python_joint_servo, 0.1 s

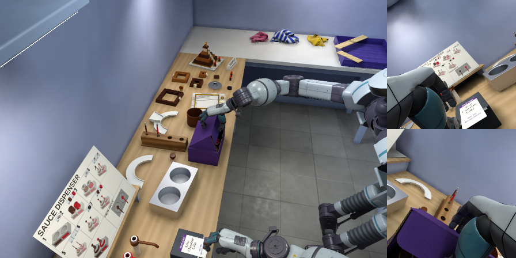R joints 87 44 -58 106 36 -79 56, 823 -184 175, 15 0 -99, 99 -5 15, 65, tips 22 14 153, 30 100 154, 6 100 154. L joints 95 88 -88 115 6 -21 82, 717 482 153, 52 -5 -85, -84 9 -53, 23, tips 21 -36 153, 30 -80 155, 5 -80 154. Torso joints 449. Base. Camera 684 1038 1234, 15 -74 -66, -98 -19 -1
right.servo_j([1.516, 0.776, -1.009, 1.857, 0.623, -1.373, 0.972])
right.gripper.move(0.065)
right.move_thumb(0.022, 0.014, 0.153)
right.move_index(0.030, 0.100, 0.154)
right.move_middle(0.006, 0.100, 0.154)
left.servo_j([1.666, 1.541, -1.541, 2.002, 0.109, -0.366, 1.428])
left.gripper.move(0.023)
left.move_thumb(0.021, -0.036, 0.153)
left.move_index(0.030, -0.080, 0.155)
left.move_middle(0.005, -0.080, 0.154)
torso.move(0.449)
base.move(0.000, 0.000, 0.000)

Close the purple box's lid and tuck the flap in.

right.servo_j([1.515, 0.776, -1.010, 1.855, 0.622, -1.372, 0.971])
right.gripper.move(0.050)
right.move_thumb(0.022, 0.019, 0.153)
right.move_index(0.030, 0.098, 0.155)
right.move_middle(0.006, 0.099, 0.154)
left.servo_j([1.667, 1.539, -1.541, 2.001, 0.111, -0.368, 1.426])
left.move_thumb(0.022, -0.036, 0.153)
